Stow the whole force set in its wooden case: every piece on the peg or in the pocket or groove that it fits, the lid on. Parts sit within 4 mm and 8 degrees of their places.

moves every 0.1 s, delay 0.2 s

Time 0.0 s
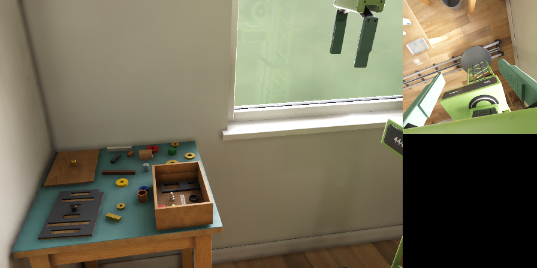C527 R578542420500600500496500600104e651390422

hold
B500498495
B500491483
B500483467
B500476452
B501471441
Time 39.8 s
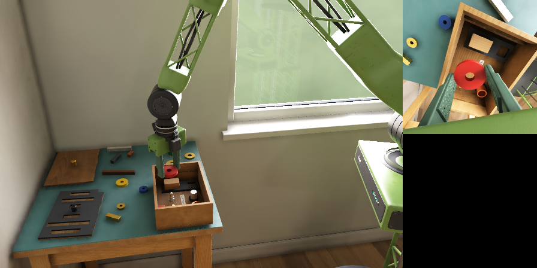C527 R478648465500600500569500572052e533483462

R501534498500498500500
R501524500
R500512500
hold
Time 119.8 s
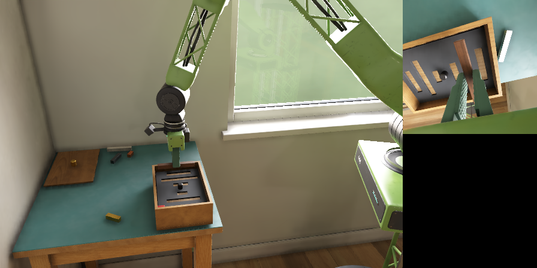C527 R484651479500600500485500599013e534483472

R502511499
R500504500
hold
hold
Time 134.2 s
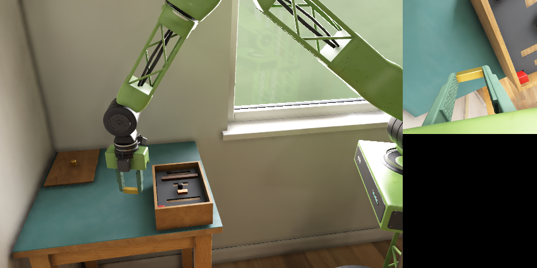C527 R455648454499600500600501494045e525492454

R546492525500487499500
R545499524500492499500
R542506522500496499500
R532514518500498499500
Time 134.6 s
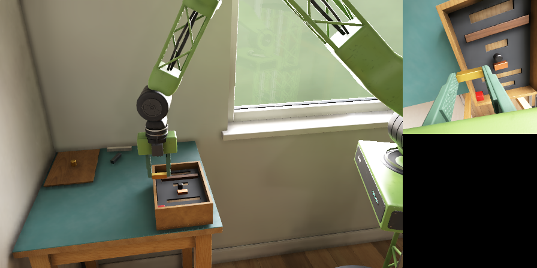C527 R476644465499600500599501513045e534481461

R522519512
R512522506
R504520502
R500512500
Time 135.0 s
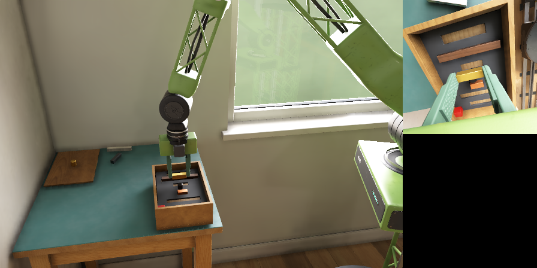C527 R486652470500600500599500515045e533483466

R500503500
hold
hold
hold
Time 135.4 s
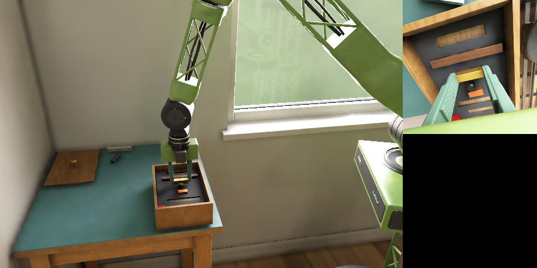C527 R486655470500600500599500515045e531485466

R500501500
R500503500
R500504500
R500504500
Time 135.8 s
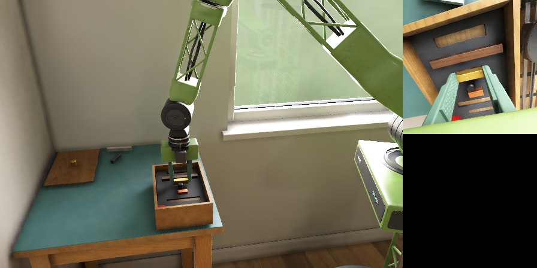C527 R486656470500600500599500515045e531486466

R500504500
R500504500
hold
R500500500
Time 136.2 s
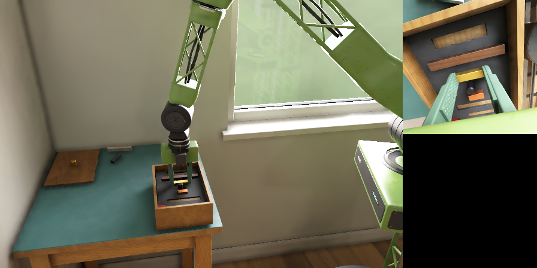C527 R486658470500600500599500515045e529487466

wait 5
R500500500500500500510
R500500500500500500506
hold
hold
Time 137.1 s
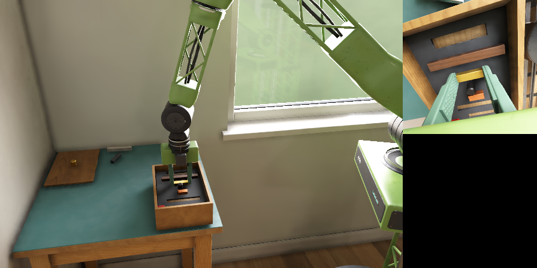C527 R486658470500600500599500515047e529487466

R500499500
R500490500
R500480501
R498475507500503500500
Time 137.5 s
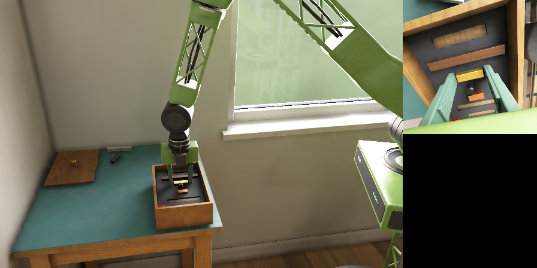C527 R486656470500600500599500515051e531486466

R495475517500507500539
R491479530500510500500
R488483540500512500500
R486490546500514500500
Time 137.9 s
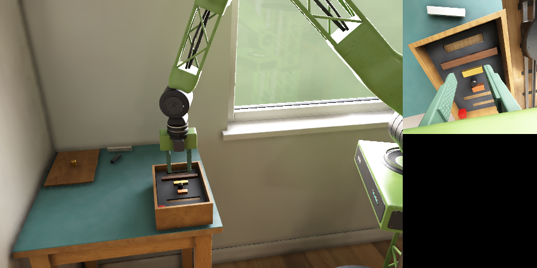C527 R484645478500600500600500505059e537480471

R486497546500514500500
R488507540500512500500
R491515531501510500500
R494525518501507500500
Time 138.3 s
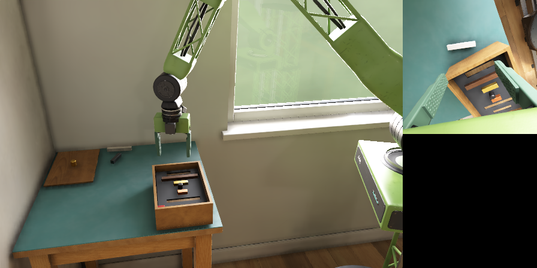C527 R479644497500600499599500485090e537482484

R497532508500504500500
R499530503
R500522501
R500512500
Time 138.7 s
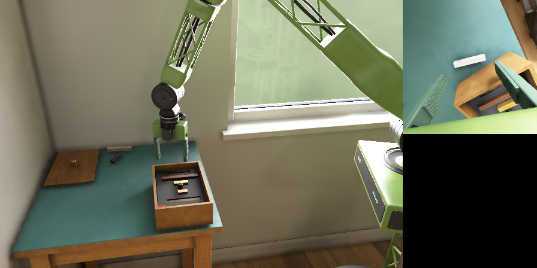C527 R477656503501600500598499478090e530491489

R500504500
hold
hold
R500510499
